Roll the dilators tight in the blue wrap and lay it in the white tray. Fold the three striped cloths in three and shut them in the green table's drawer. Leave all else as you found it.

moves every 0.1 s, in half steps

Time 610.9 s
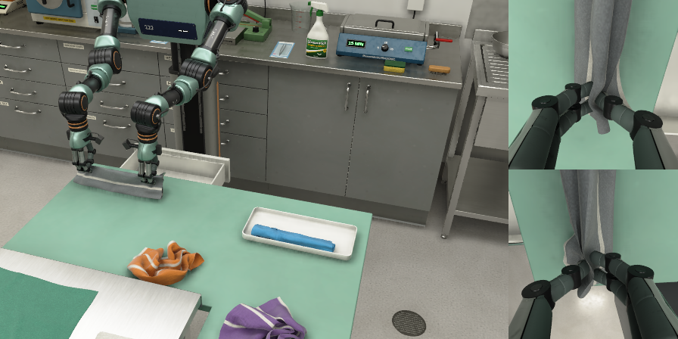C533 R364747619503600497473498404000t500488646i512504647m488505647e369687700 L420746602496600499527502596000t500509645i512496647m488496646e452689677

R499460504 L502460506
R499456504502500499500 L502458508502500499500
R502458506 L502460508
R501464504 L502464508
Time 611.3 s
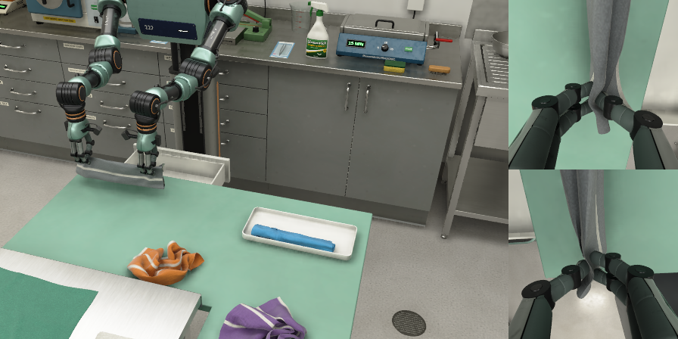C533 R364739619503600499473500404000t500488646i512504647m488505647e369686700 L420738603497600500527501596000t500509645i512496647m488496646e451688677

R499470504502500499500 L504472507502500499500
R499480504 L504482505
R499486503 L501486502
hold
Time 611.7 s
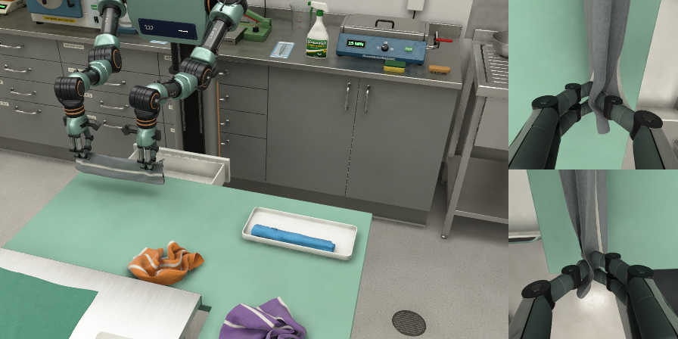C533 R364735619504600499473500404000t500488646i512504647m488505647e369685699 L420735603497600501527500596000t500509645i512496647m488496646e451688676

L501496504
hold
hold
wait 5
B495504500
